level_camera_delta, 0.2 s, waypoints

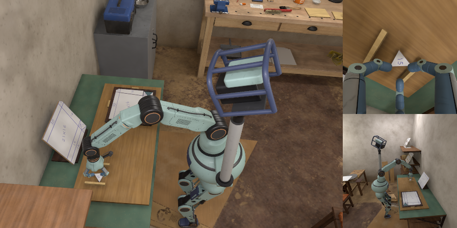R -315 1377 743, 0 100 -1, 8 -1 -100, 37, tips 0 -27 133, 23 13 132, -23 13 133. Base. Camera 1443, 4 76 65, 100 -6 0

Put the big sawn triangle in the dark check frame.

R502510501500500500499t500499500i500500500m500500500 B500500500
